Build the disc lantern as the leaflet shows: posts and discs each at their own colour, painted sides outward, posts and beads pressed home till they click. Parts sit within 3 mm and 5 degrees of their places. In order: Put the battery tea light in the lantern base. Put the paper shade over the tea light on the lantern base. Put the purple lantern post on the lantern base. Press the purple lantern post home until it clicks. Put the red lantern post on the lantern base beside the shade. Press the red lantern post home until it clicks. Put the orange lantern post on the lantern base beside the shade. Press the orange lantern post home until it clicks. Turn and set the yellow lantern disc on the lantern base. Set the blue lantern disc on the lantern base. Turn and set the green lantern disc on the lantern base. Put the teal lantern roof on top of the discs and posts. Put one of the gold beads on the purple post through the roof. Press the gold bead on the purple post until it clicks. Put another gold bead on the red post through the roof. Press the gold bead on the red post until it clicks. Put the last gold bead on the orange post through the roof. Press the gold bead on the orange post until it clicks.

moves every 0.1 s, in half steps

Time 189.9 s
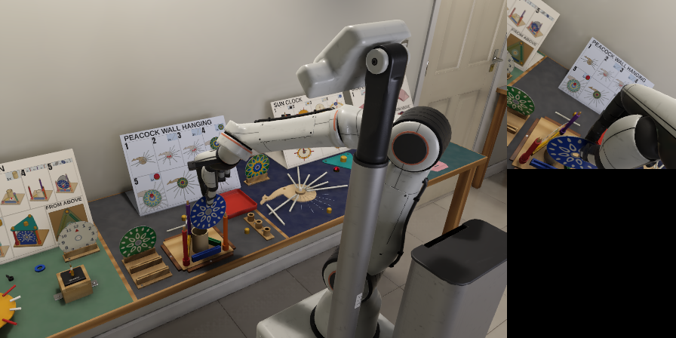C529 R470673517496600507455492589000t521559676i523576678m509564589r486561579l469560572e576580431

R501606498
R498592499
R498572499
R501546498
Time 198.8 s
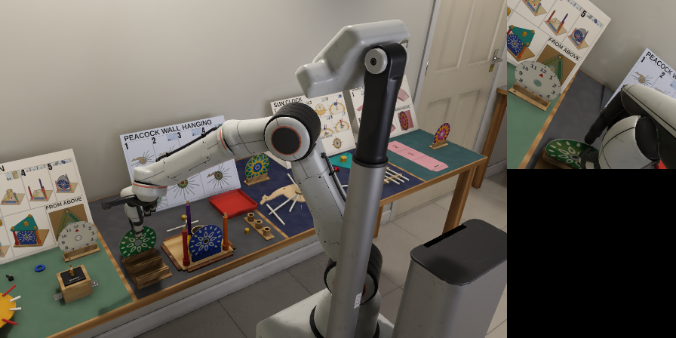C529 R415701519496600507454492588000t521550677i523582678m509562606r486557594l470555585e522589456

Rt500505500i500495500
Rt500504500i500495500
Rt500504500i500495500
Rt500504500i500495500
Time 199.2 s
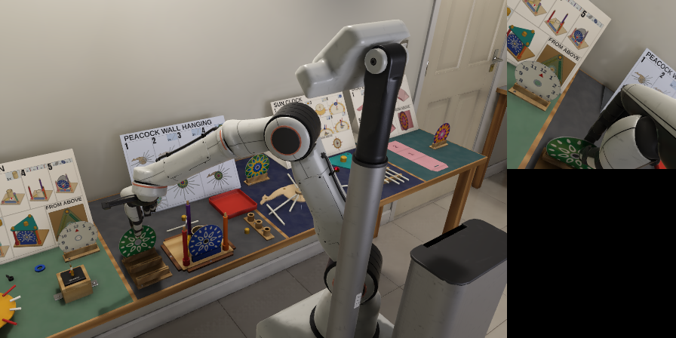C529 R414701519496600507454492588000t521556677i523577678m508562606r486557594l470555585e522589456

Rt500501499i500498499
Rt501505498i501494497m500500498r500500498l500501498
Rt501508497i501491496m500499495r500500496l501500496
Rt501509497l501501496
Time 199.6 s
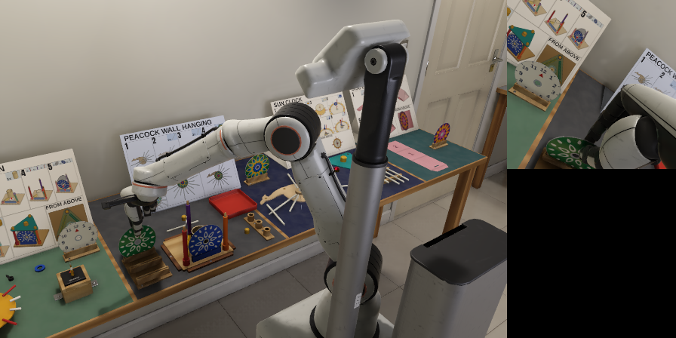C529 R414701519496600507454492588000t521557676i523575678m508562604r486557592l470556583e522589456

Rm500500495r500500496l501501496
Rm501500495r500500496l501501496
Rr499500496
Ri502491497m500500496r499501496l500501497
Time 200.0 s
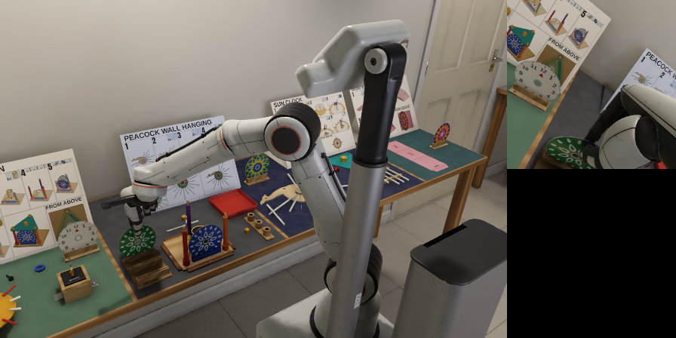C529 R415701519496600507454492588000t521557676i523575678m509561597r486557587l471557578e522589456

Rm500500496r499501496l500501497
hold
Rm500500496r500501496l500501497
hold
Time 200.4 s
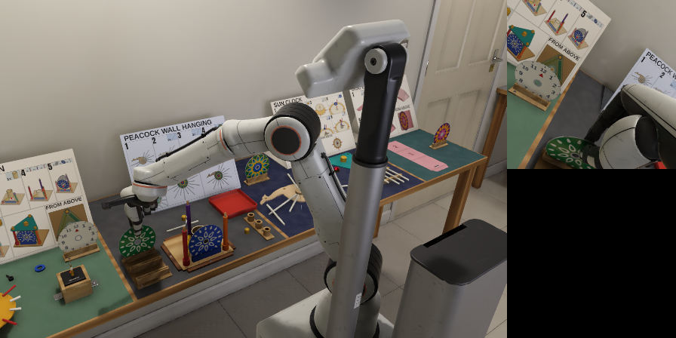C529 R415701519496600507454492588000t522557676i524575678m509562593r486558583l470558574e522589456

Rm500501497l500501498
R503494499m500502498r500502498l500501499
R503472499
R503448499500498500500
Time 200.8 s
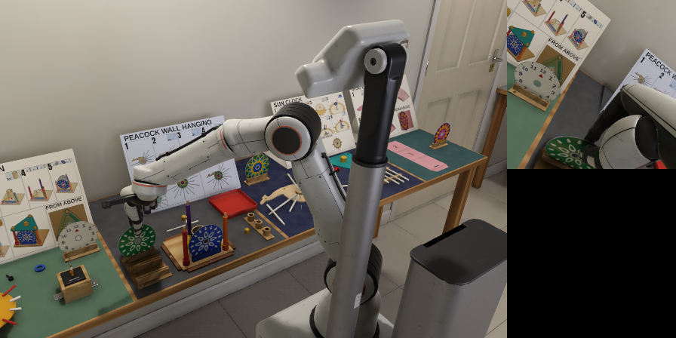C529 R414699519496600507454492588000t522557676i524575678m509563590r486560580l469559572e523588455

R503438499500486500500
R503444499500472500500
R503444502500466500500
R506446502500464500500
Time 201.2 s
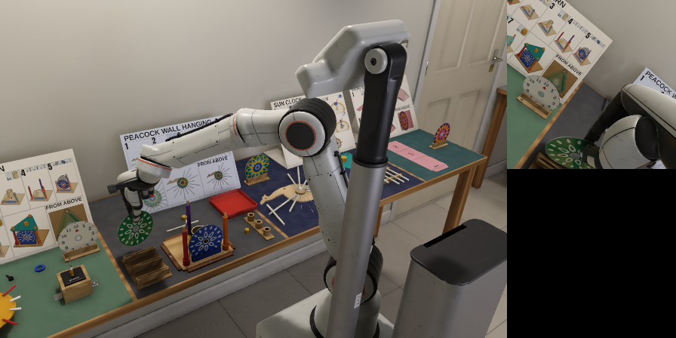C529 R415687519495600507440492579000t522557676i524575678m509564590r486560580l469559572e530585454

R506448502500464500500
R508452503499464502500
R513458506499466502500
R517462507499468502500
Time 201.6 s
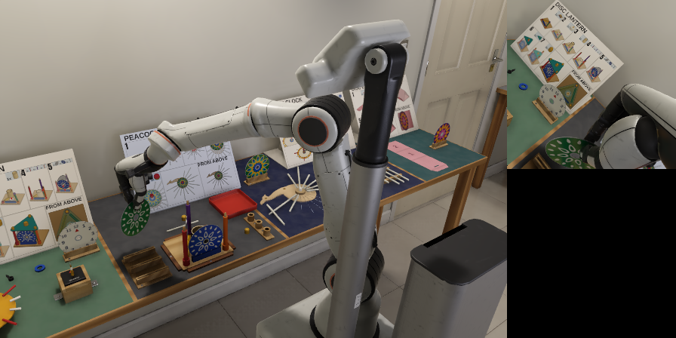C529 R416677519494600506421492560000t522557676i524575678m509564590r486560580l469559572e536583454

R520466509497468501500
R525470512498468499500
R529472515499466502500
R534476514497466501500
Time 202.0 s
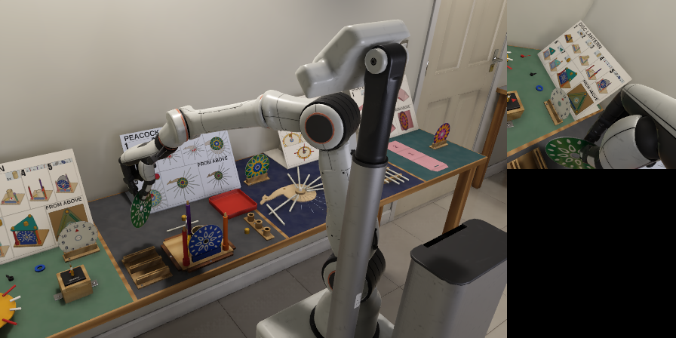C529 R420670521493600504408492539000t522557676i524575678m509564590r486560580l469559572e541582455

R538480516497466501500
R541480518497464501500
R544480520497464501500
R549484521498464499500
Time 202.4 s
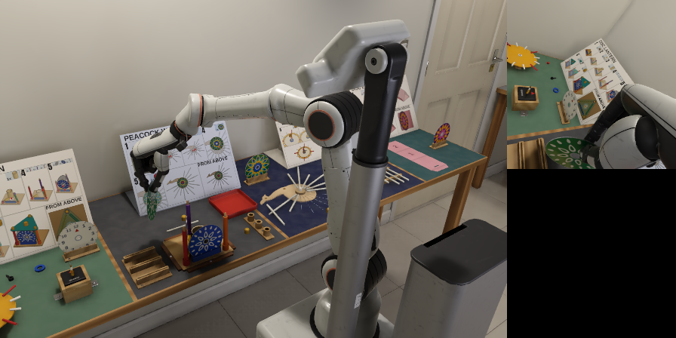C529 R428666525491600502401491513000t522557676i524575678m509564590r486560580l469559572e543582457

R549486521498462499500
R549486521497462498500
R547486523497462498500
R549484521497464498500
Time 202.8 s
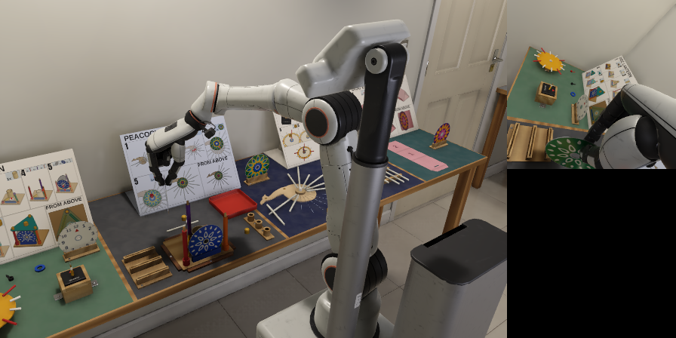C529 R438663529491600500402491485000t522557676i524575678m509564590r486560580l469559572e542583463

R549486521497464498500
R549486521497462498500
R549486521498462496500
R549486521498464496500t502508498i501492497m500500499r499501499
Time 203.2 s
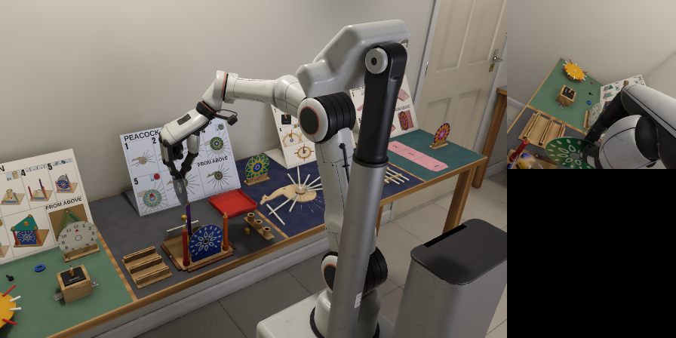C529 R448659534491600498410491458000t522557676i524575678m509564590r486560580l469559572e540586470

R549486521498464496500
R549488521498462496500
R547492520498462496500
R547498520496464495500
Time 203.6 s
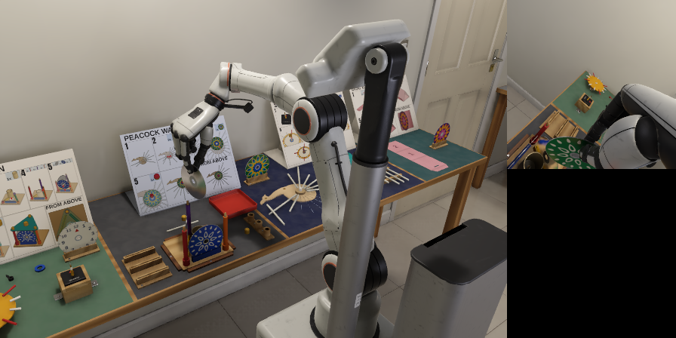C529 R458657539492600496425492434000t522557676i524575678m509564589r485561579l469560572e538590479

R545510519496464495500
R544534518498466496500
R538560516498472496500
R523586509498482496500
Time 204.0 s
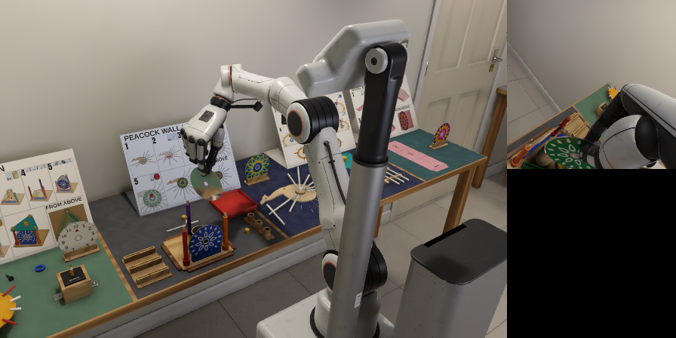C529 R466663543494600494443492418000t522557676i524575678m509564589r485561579l469560572e536595486

R511604502
R506606499498498496500
R504596498
R503574499
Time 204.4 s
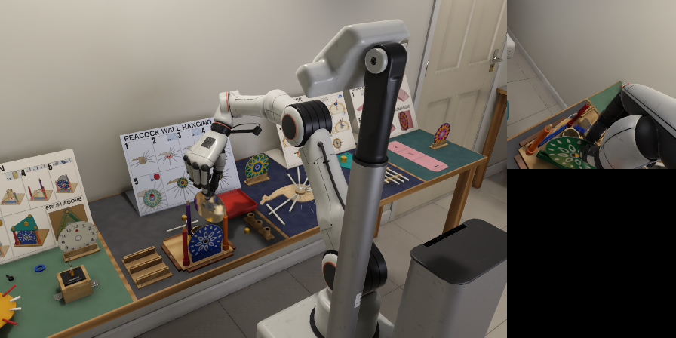C529 R468685543496600492446492416000t522557676i524575678m509564589r485561579l469560572e533599491

R501550498
R503522499
hold
hold
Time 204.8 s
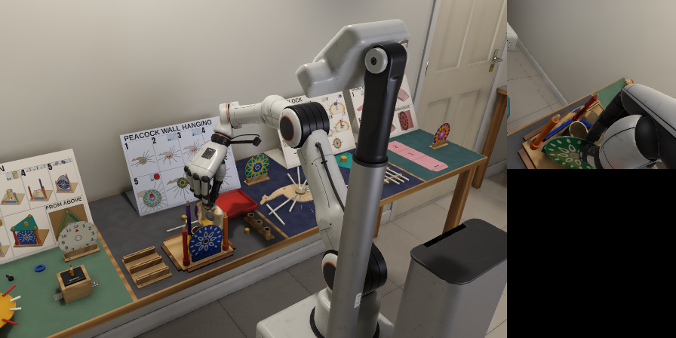C529 R468692543496600493446492416000t522557676i524575678m509564589r485561579l469560572e532601492

hold
R498502489
R493504478499502502500
R491504474499504502500
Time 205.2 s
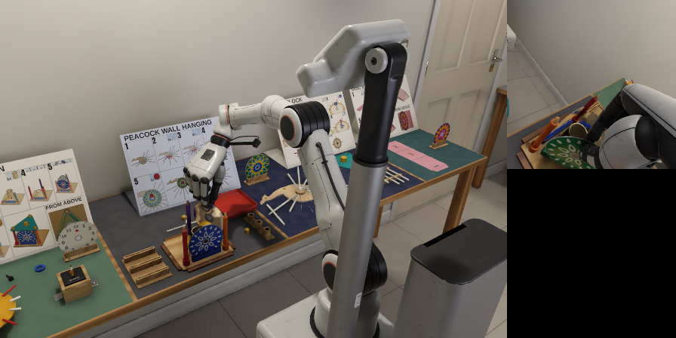C529 R467693541496600492445491417000t522557676i524575678m509564589r485561579l469560572e532600491

R491504477499504502500
R496502485
hold
hold
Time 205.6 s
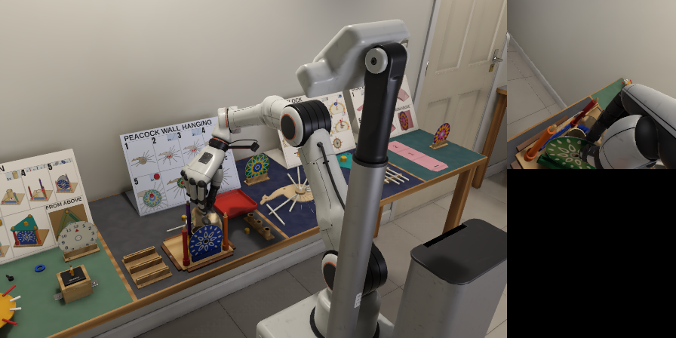C529 R465694538495600492444491418000t522557676i524575678m509564589r485561579l469560572e533598489

hold
R503506499
R503514499
R503518499
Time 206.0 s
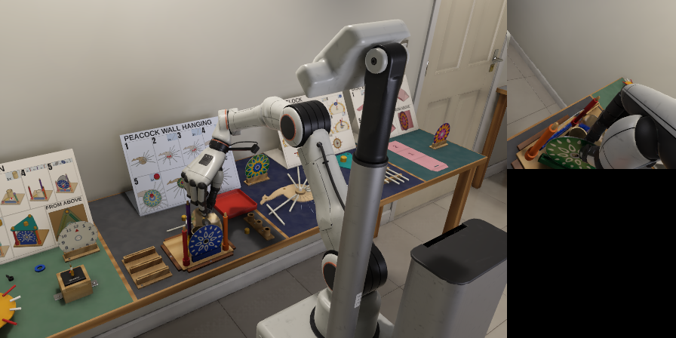C529 R465696538495600492444490418000t522557676i524575678m509564589r485561579l469560572e532599490

R501518498
R501520498
R501518498
R503510499
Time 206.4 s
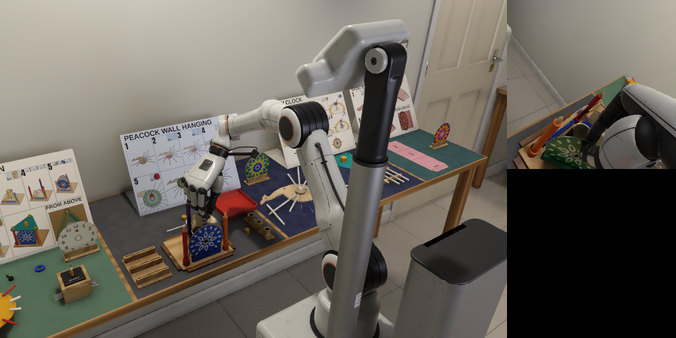C529 R465700538495600492444490418000t522558676i524575678m509564589r485561579l469560572e532600491

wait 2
R501500498
Rt501506498i500494498
Rt500502499i500498499
Rt500499500i500501500
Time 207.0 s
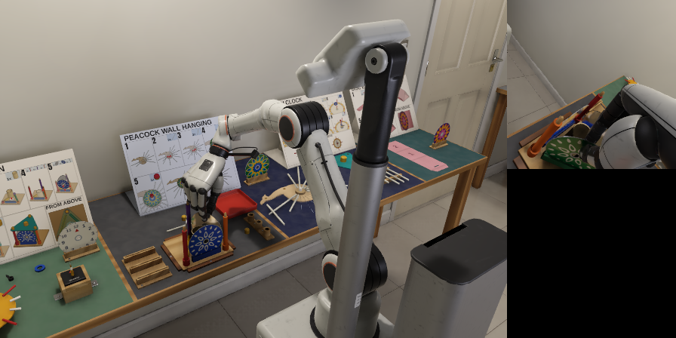C529 R465700538495600492444490418000t522557676i523576678m509564589r485561579l469560572e532600491

Rt500499500
Rt500498500i500502500
Rt501497500i500502500
Rt500495500i499506500m500499502r500499502l500499502
Rm500500503l500500504
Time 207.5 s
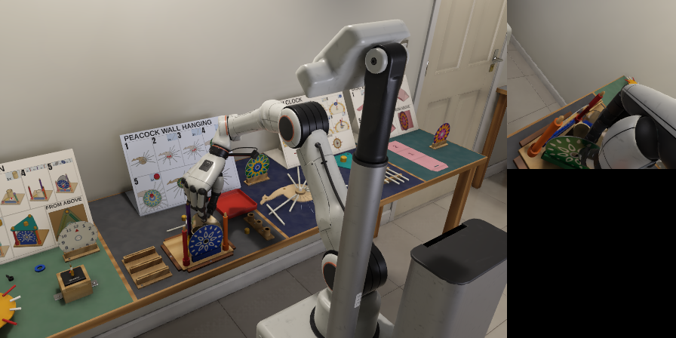C529 R465701538495600492444490418000t522552676i523580678m509563590r486560580l468559573e532600491

Rm500498510r500497509l500498505
Rt500498500m500499506r500498506l502497508
Rm500499510r500499504
Rm500500507r501498504l501500504
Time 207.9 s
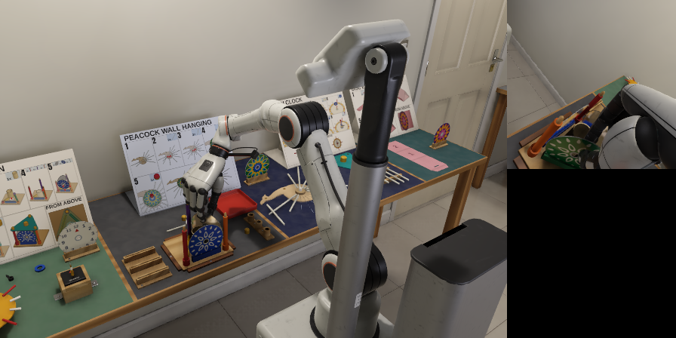C529 R465700538495600492444490418001t522550676i523583678m509562600r486558587l470556581e532600491

Rm499500507r500498504l500500503
Rr500499504
Rr500500503
Rm500500501r500501502l501499501
Rr500501502
hold
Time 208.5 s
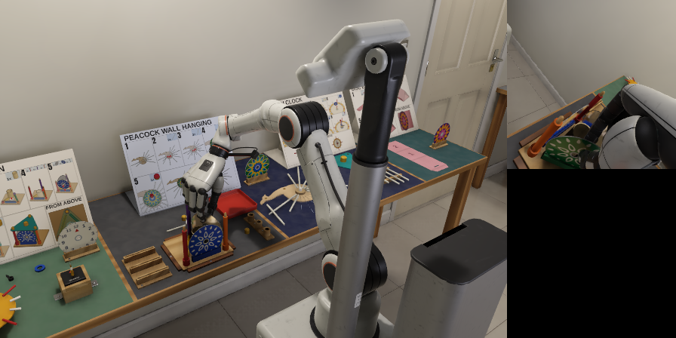C529 R465700538495600492444490418001t522550676i523583678m509562606r486557593l470555584e532600491

R501498498
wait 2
R502470497t500493500i499507500
R504442501t500488500i499512500
R512418511500506500500t500485500i499516500
